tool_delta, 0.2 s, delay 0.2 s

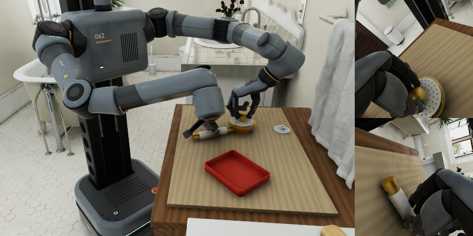R 112 457 775, 46 84 30, -37 -12 92, 14, tips 16 25 123, 24 57 125, 6 55 125, -14 43 56. L 209 417 806, 0 100 0, 97 0 -26, 21, tips 17 -27 124, 25 -65 125, 6 -63 124, -13 -40 67. Camera 490, 0 47 88, 100 1 0

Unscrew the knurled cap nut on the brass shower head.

R500500501500500500486t511555466i497467481m500471479r500500500 L501500500500500436481t502481494i499510497m500507496r500500498
